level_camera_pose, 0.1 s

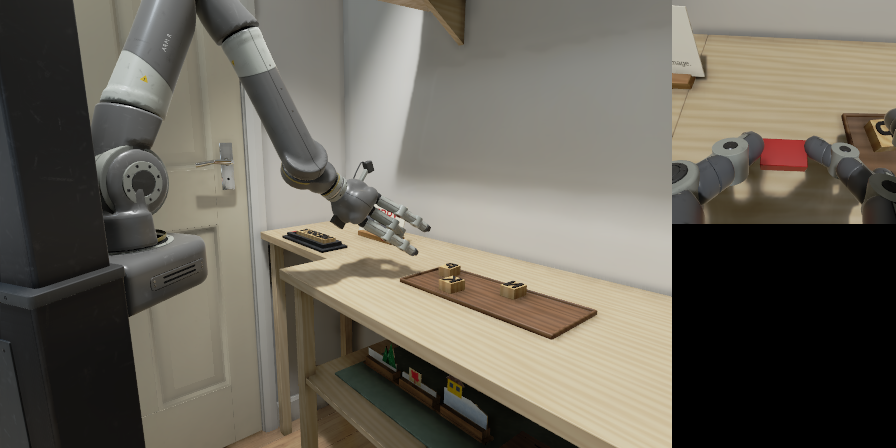R 122 218 957, 68 61 41, 53 -2 -85, 35, tips 0 -30 175, 30 94 176, 0 28 177, -30 95 176. Base. Camera 306, 0 20 98, 100 2 0
R530555489568561541553498415035t500500500i500500500m500500500r500500500 B500500500

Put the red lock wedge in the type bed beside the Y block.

R521555501555562557573498432020t500510497i500501500m500485496
